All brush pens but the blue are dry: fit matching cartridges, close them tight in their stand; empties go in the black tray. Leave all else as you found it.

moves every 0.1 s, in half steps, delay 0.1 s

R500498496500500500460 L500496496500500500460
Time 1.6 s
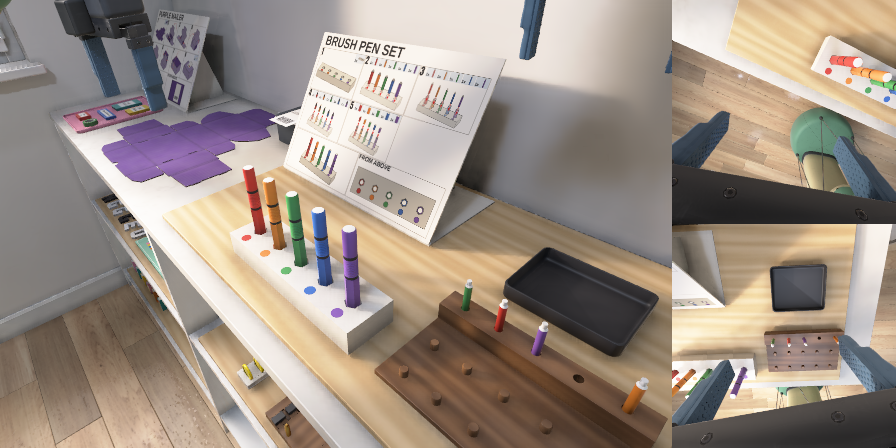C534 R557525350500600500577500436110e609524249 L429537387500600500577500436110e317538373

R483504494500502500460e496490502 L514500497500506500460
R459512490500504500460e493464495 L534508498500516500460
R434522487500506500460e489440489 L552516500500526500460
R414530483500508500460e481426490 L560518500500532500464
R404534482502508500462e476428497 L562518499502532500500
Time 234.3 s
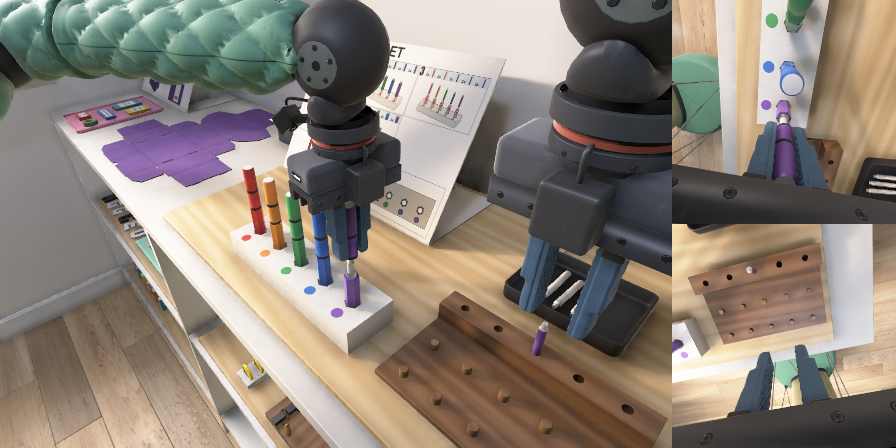C534 R534556302500600500564500423025e613495205 L498573345500600500584500554017e382516394

hold
L500498498
hold
L500500498
hold
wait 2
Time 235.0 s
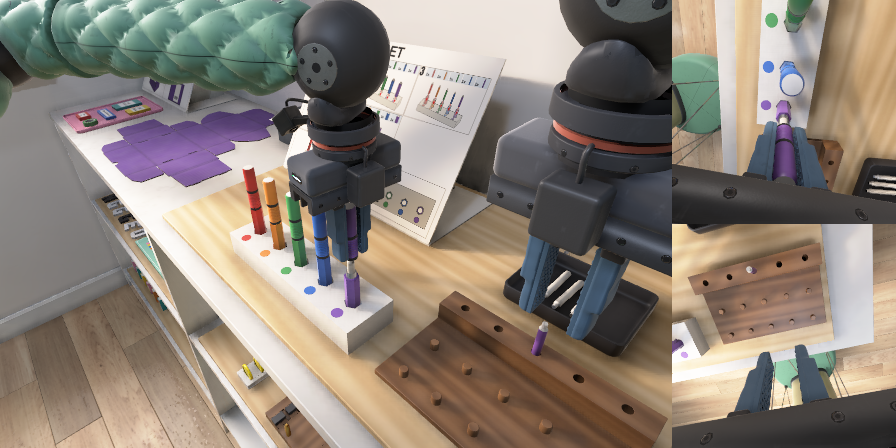C534 R534556302500600500564500423025e613495205 L498573345500600500584500554017e382516394

L498472498
L498444500
L493422507
R496498500 L482416518
R482498518 L460438542e453492489
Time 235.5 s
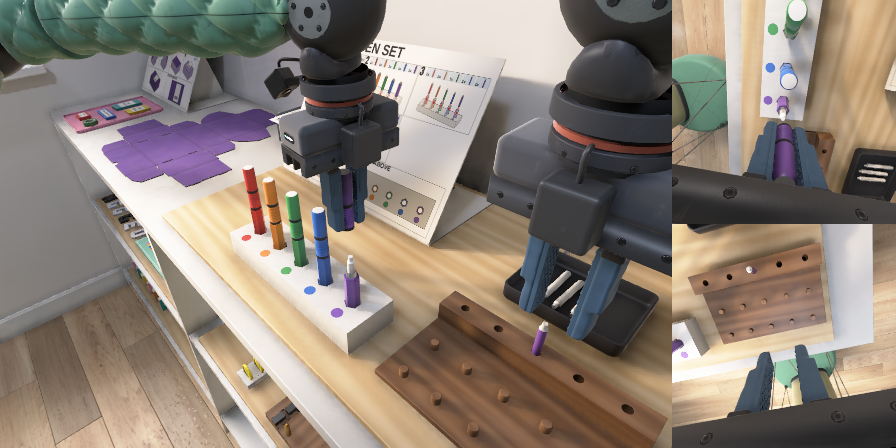C534 R533556303500600500564500423025e613495205 L495557349500600500584500554017e378512392

R466498538 L443470566
R448498560 L434492579
R436498575e465482604 L430498582
R432498580e457480607 L432498580
R434498575e457488603 L436496575
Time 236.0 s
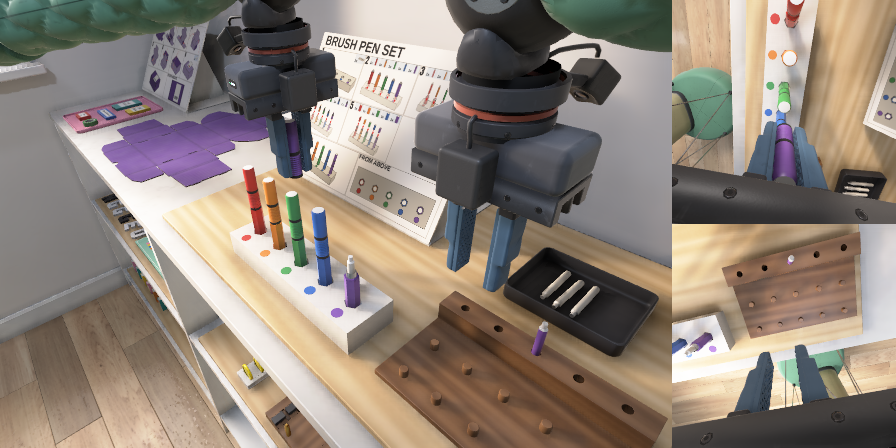C534 R520556320500600499564499423025e605490227 L478555369500600499584500554017e356519389

R434498575e453494604 L437494573
R436500575e450498600 L439496571
R435506573e450504598 L452496557
R441514569e453508589 L466496538
R455526551 L482496518
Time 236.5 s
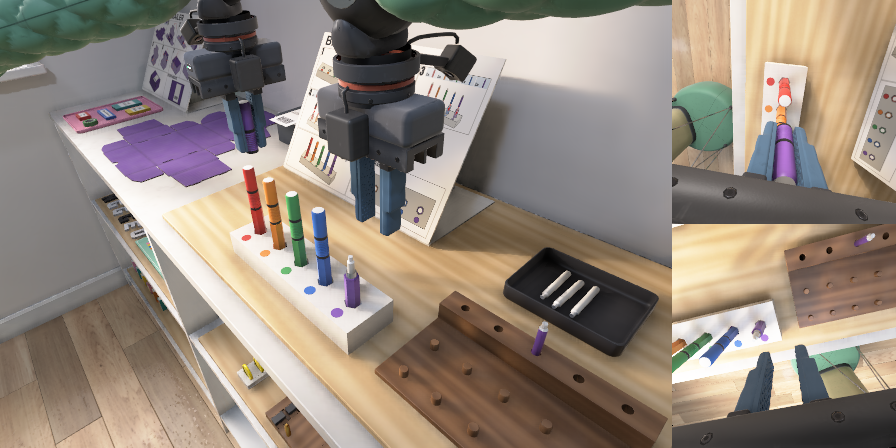C534 R501558341500600499564499423025e591488253 L464555386500600500584500554017e341525384

R473528529 L496498502
R489516511 L504496496
hold
hold
hold
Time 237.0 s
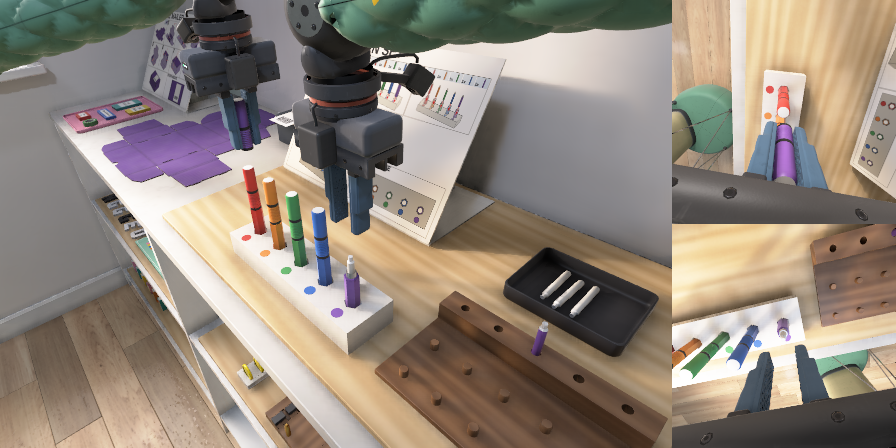C534 R498563345500600500564500423025e588490259 L463555387500600500584500554017e340525384

hold
hold
L502496496
hold
L502496496
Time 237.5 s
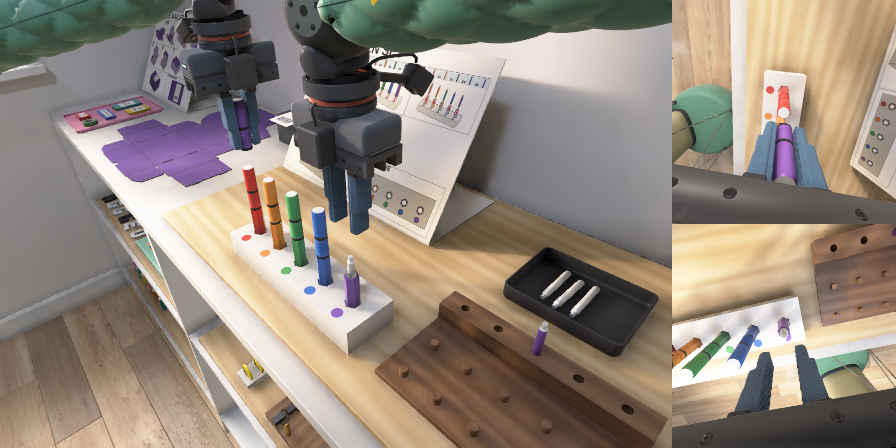C534 R498563345500600500564500423025e588490259 L463555387500600500584500554017e340525384

hold
hold
R500520498
R500542500
R500552500e500528522 L502496498
R500550498
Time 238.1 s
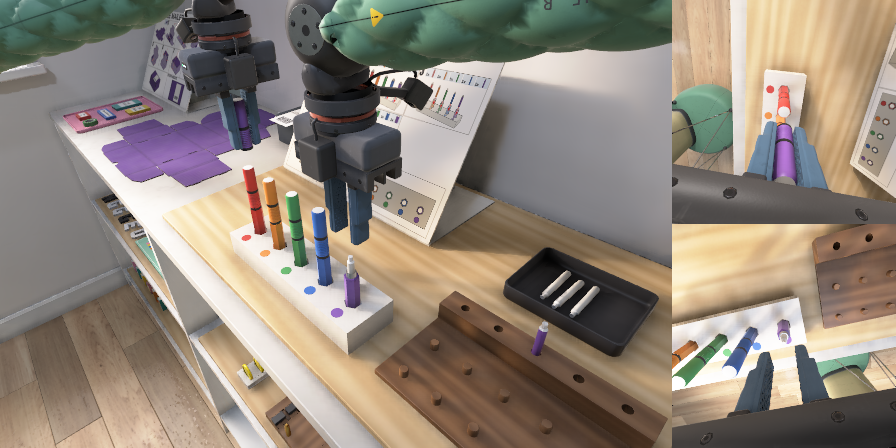C534 R498569346500600500564500423025e589493261 L463555387500600500584500554017e340525384

R500544496
R502536496
R502520496
R500504498
hold
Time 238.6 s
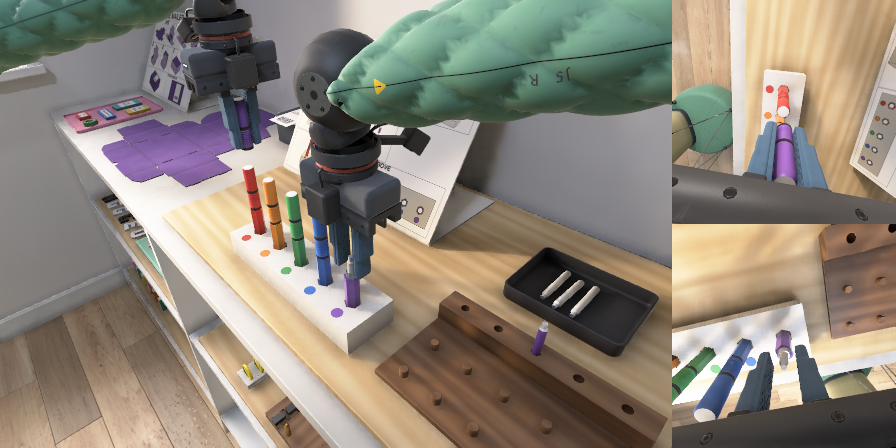C534 R498579346500600500564500423025e589497263 L463555387500600500584500554017e340525384

R500498498500500500476
hold
hold
R500496496
hold
